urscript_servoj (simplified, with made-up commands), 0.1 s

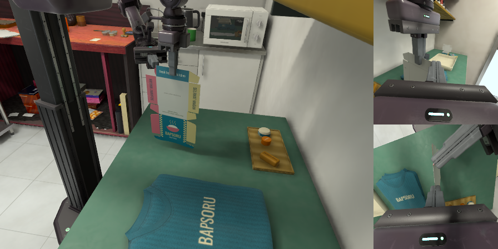R joints 107 8 -115 101 -64 12 -2, 412 12 324, 0 0 -100, -8 100 0, 0. L joints -33 42 -29 125 -2 15 13, 344 20 333, 64 -77 -1, -77 -64 1, 0. Torso joints 946. Base. Camera 724 -603 568, -33 78 -53, 91 41 4
right: servoj([1.8605, 0.1376, -2.0132, 1.7675, -1.1245, 0.2052, -0.0402])
right: rq_move(255)
left: servoj([-0.5693, 0.7332, -0.5089, 2.1885, -0.0327, 0.2548, 0.2260])
left: rq_move(255)
set_torso([0.946])
set_base([0.000, 0.000, 0.0000])

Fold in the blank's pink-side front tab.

right: servoj([1.9058, 0.1135, -2.0662, 1.7766, -1.0623, 0.2362, -0.4170])
left: servoj([-0.5056, 0.6660, -0.5623, 2.1598, -0.0496, 0.2043, 0.1919])
set_torso([0.947])
set_base([0.000, 0.000, -0.0003])
